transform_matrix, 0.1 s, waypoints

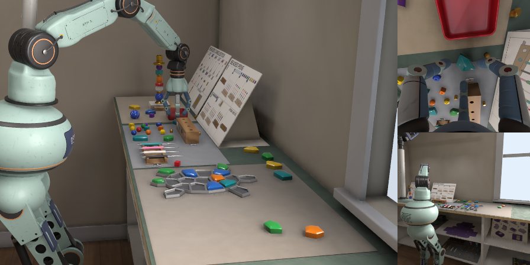R 480 401 848, -1 0 -100, 84 -54 0, 57, tips 0 -37 147, 32 18 146, -31 18 147. Base. Camera 277 -1790 1362, 13 96 -26, 99 -13 2
matrix: 0.537 0.844 -0.006 0.480 0.844 -0.537 -0.001 0.401 -0.004 -0.005 -1.000 0.848; gripper: 0.057; thumb: 0.000 -0.037 0.147; index: 0.032 0.018 0.146; middle: -0.031 0.018 0.147
base: 0.000 0.000 0.000

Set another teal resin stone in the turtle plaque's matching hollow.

matrix: 0.540 0.841 -0.007 0.480 0.841 -0.541 -0.002 0.400 -0.005 -0.005 -1.000 0.845; thumb: 0.000 -0.034 0.147; index: 0.030 0.017 0.146; middle: -0.029 0.017 0.147
